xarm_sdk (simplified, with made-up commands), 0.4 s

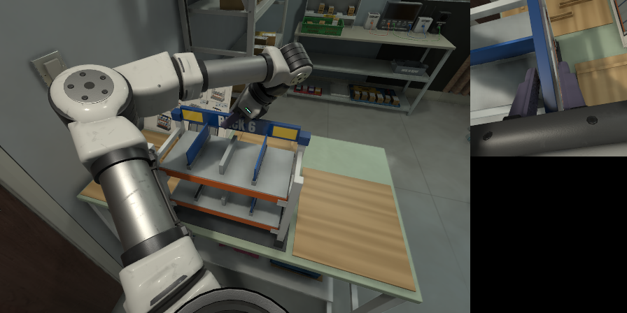R 750 -3 1116, 21 61 -76, 94 -33 -1, 24. Base. Head -2 45. Camera 251 -3 1472, 71 -3 -70, -4 -100 0
arm.set_servo_cartesian([750.1, -3.2, 1115.7, -179.6, -40.4, 70.3])
arm.set_gripper_position(188)
base.move(0.0, 0.0, 0.0)
head.move(-2.3, 44.8)

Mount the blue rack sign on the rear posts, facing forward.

arm.set_servo_cartesian([752.7, -1.3, 1139.8, -179.6, -40.4, 70.3])
base.move(-0.1, -0.1, 0.0)
head.move(-2.3, 44.9)
